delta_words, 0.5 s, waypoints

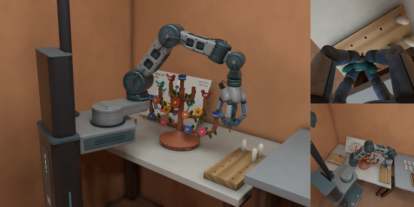R 330 497 1339, 1 100 0, 90 -1 -43, 21, tips 0 -20 157, 21 0 157, 0 20 157, -20 0 157. Base. Camera 712, 1 30 95, 100 -2 0

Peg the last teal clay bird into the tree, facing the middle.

R left 27 up 65 away 46 ccw 33 tipleft 1 close 15t500511495i483500491m500484491r517500491 B500500500
